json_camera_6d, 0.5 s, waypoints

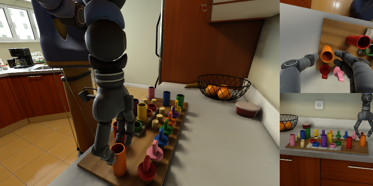R -60 145 346, 2 93 36, 33 -35 88, 47, tips 0 -35 176, 15 34 178, -15 34 178. Base. Camera 365, -2 -93 -37
{"arm": {"position": [-0.060, 0.145, 0.346], "rotation": [-0.945, -0.102, 0.310, 0.326, -0.347, 0.880], "gripper": 0.047, "thumb": [0.000, -0.035, 0.176], "index": [0.015, 0.034, 0.178], "middle": [-0.015, 0.034, 0.178]}, "base": [0.000, 0.000, 0.000]}

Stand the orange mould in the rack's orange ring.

{"arm": {"position": [-0.061, 0.150, 0.349], "rotation": [-0.945, -0.101, 0.311, 0.326, -0.344, 0.880], "gripper": 0.045, "thumb": [0.000, -0.033, 0.176], "index": [0.015, 0.031, 0.178], "middle": [-0.015, 0.032, 0.178]}, "base": [0.000, 0.000, 0.000]}
